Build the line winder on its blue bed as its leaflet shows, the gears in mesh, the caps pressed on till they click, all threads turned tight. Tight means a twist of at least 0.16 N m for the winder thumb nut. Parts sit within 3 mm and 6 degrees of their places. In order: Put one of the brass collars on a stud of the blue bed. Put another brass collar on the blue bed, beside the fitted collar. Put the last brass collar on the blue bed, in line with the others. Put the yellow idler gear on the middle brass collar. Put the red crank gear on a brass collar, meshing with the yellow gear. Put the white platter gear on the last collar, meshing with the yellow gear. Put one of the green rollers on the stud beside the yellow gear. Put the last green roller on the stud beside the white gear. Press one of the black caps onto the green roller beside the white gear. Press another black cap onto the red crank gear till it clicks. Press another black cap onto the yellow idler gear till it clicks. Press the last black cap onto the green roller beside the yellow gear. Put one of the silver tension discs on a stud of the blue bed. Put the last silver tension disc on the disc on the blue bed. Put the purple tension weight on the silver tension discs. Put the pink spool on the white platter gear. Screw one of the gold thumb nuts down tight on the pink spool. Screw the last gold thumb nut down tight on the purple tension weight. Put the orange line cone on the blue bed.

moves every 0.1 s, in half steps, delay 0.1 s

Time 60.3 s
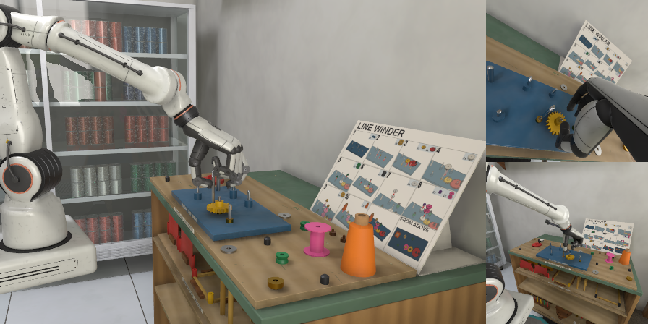C512 R486576518500600500600500509016t524540654i524593656m509562604r486557591l469556582e355479516

Rm500500501r500500501l501500502
Rr500500501
Rl500499501
R500500500
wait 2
Rt500500501i500500501
Rt500496506i499506508m500500506
Rt500482518i497523519m499502527
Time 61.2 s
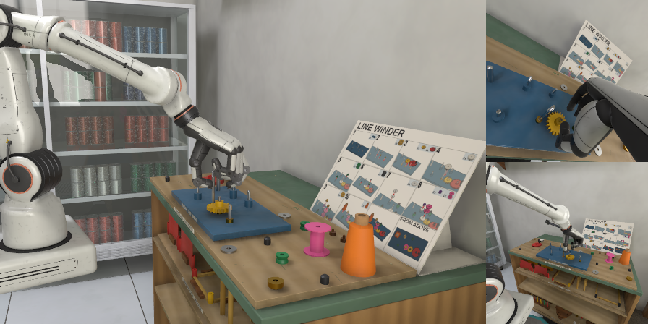C512 R486576518500600500600500509017t524540655i524594657m509562606r486557594l469555585e356479516

Rt500461521i504540520m497531558
Rt501456513i508542509m499576561
Rt498467502i509523501m501572537
Rt497485498i506507499m503541509
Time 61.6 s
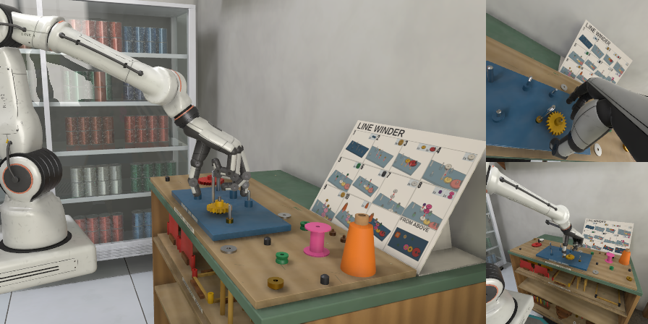C512 R486576518500600500600500509112t525495677i529642678m506616676r486557594l469555585e356479516

Rt497493499i503505499m502521500
hold
hold
hold
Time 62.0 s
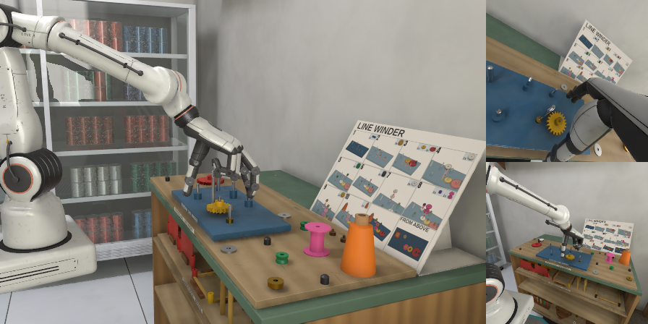C512 R486576518500600500600500509136t521485675i533649677m509649678r486557594l469555585e356479516

hold
hold
R499484502t500508502i500497501m500497500
R499464504500498500500t500514502i500492501m500491500
R497446512500494500500t500516501i500489501m500488500
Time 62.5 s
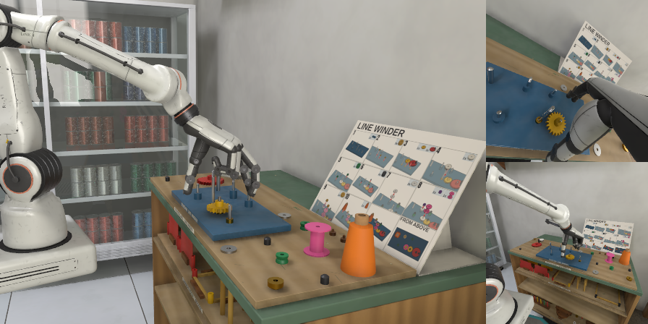C512 R486574519500600500600500510136t522489676i533647678m509647678r486557594l469555585e355479516

R497436525500486500500t500511500i501489500m500488500
R495434550499474502500t500509500i501489500m500488500
R492436574499462502500t500511500i500489500m500488500
R489454592502452501500t500512500i500489500m500488500
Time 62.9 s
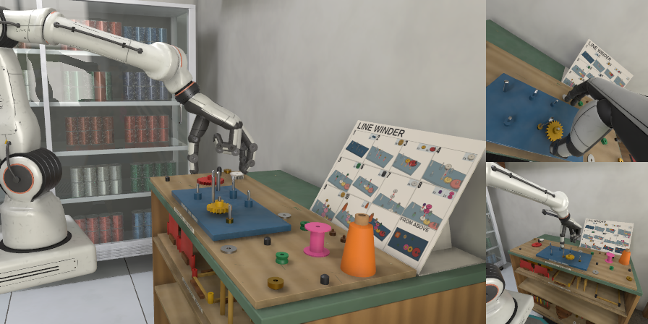C512 R484559529500600499596500528099t522508677i534628678m509628678r486557594l469555585e352480515

R487466603502446501500t500510500i500489500m500488500
R487480607504444501500t500509500i500489500m500488500
R487490609504444501500t500508500i500489500m500488500
R487500609504444501500t500509500i500488500m500488500
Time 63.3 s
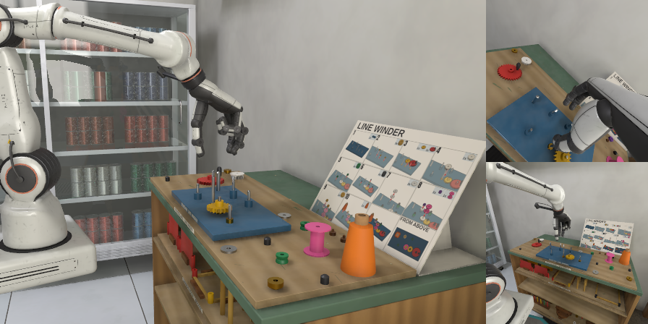C512 R482554551501600498577501564071t522521677i534614678m509612678r486557594l469555585e357479513

R484506610504444501500t500509500i500488500m500488500
R486512611504444501500t500509500i500487500m500488500
R487516607504444501500t500510500i500487500m500488500
R487520607506444502500t500510500i500494500m500494500
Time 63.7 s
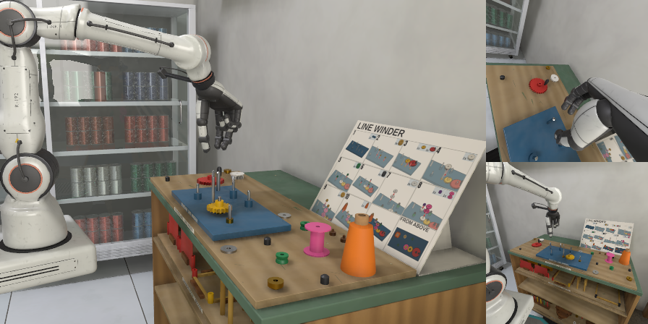C512 R478556575501600498544502590043t522532677i534597679m509596678r486557594l469555585e370478515

R486524606506444502500t500510500i500494500m500495500
R486528604504446501500t500503499i500496499m500497499r500500499l501500499
R486532604504446501500t500502500i500497500m500498500r500501500l501500500
R487538603504448501500t500502500r500501500
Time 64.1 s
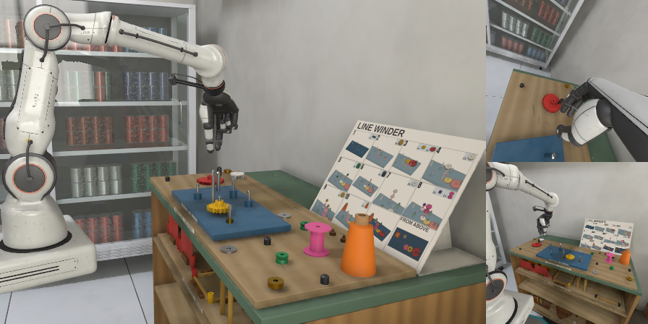C512 R476560595501600498509502600030t522540677i534591678m509591678r486557594l470555584e382479521

R488542594504452501500
R488544579504460501500
R491544559504470501500
R494540536504480501500
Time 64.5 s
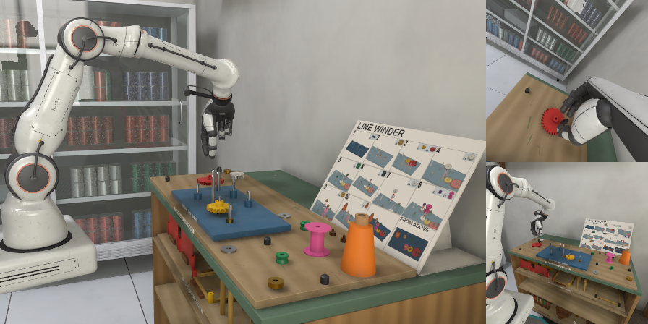C512 R473570615500600499474501596028t522542677i534591678m509591678r486558594l470555585e400486534

R496532520502490501500
R500516506502496501500
R499504502
hold
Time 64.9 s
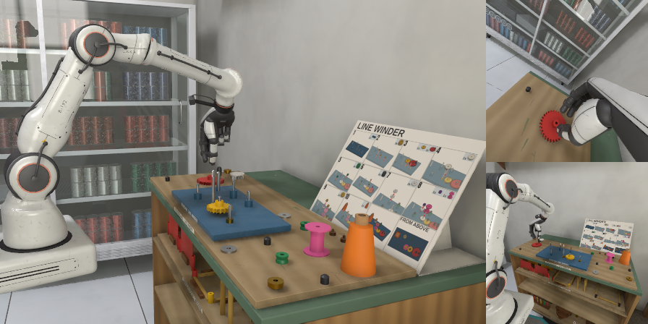C512 R473575618500600499469500595028t522542677i534591678m509591678r486558594l470555585e402488536

hold
R498512499
R497524503
R499536504
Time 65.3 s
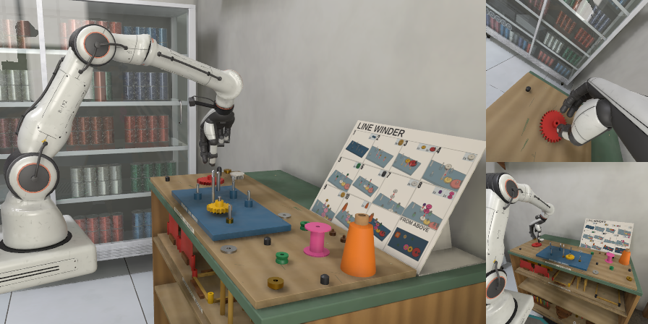C512 R473578619499600500469500595028t522542677i534591678m509591678r486558594l470555585e403488536

R497540501
R498540499
R498538499
R499530497501500498500
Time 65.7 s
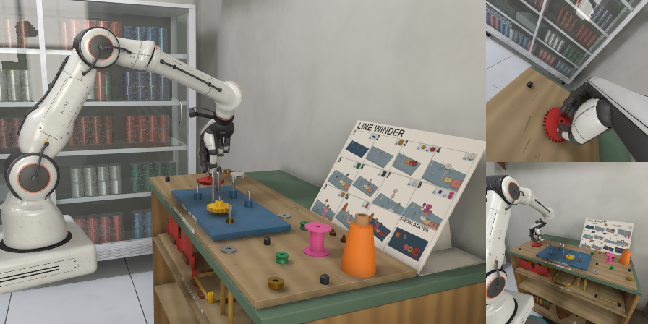C512 R473587619499600499469500595028t522542677i534591678m509591678r486558594l470555585e405490538

R499520497
R499508497
hold
Rt499500500
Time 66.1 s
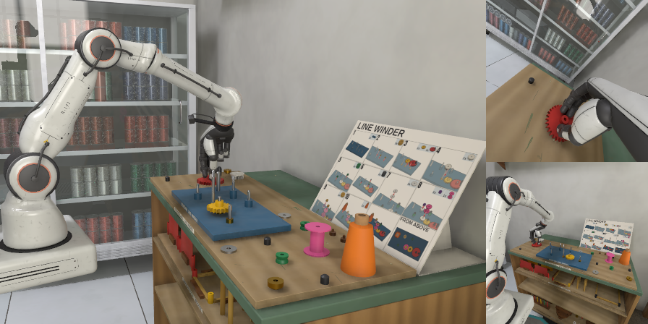C512 R473589619500600500469500595028t522542677i534591678m509591678r486558594l470555585e405490538

hold
hold
R501502498t499499500i500500499
R503502499
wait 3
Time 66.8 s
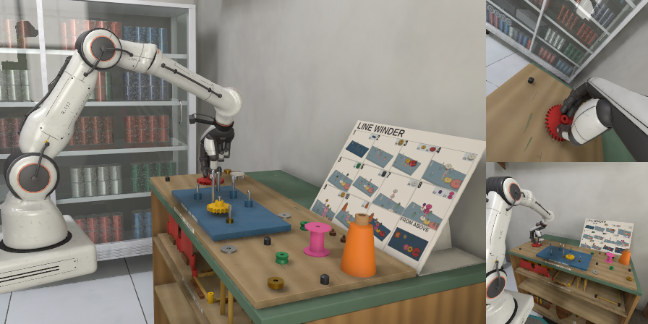C512 R473589619500600500469500595028t522542677i534591677m509591678r486558594l470555585e406490538

Rt499505500i500497501m500494500
hold
Rt499505500i500495500m500494500
Rt500505500i500494500m500494500
Rt500505500i500494500m500494500
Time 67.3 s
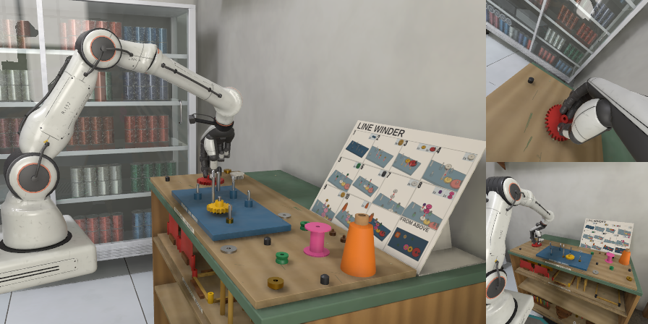C512 R473589619500600500469500595018t521546677i534586678m509585678r486558594l470555585e406490538

Rt500506500i500494500m500499500
Rt500505498i499497499m500497498
Rt501512496i499495498m500494497r500500497l500501497
R499504497t502518494i498492497m499490496r500500496l501500496
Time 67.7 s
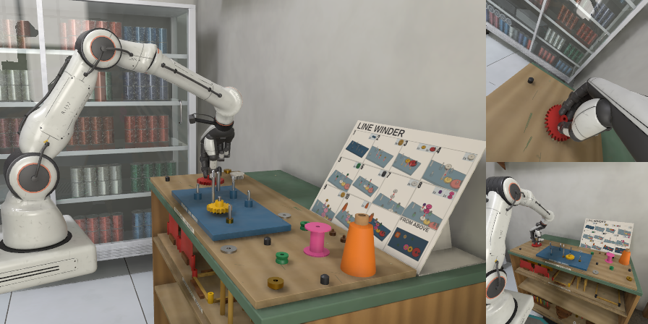C512 R473589619500600500469500595014t521548677i534583679m509583678r486558594l470555585e406490538

Rt502520494i498491497m499490496r500500496l501501496
R499494497i498490497m499490496r500500496l501501496
R499478497t502520494r500500496
R499456491r500501496l500501497
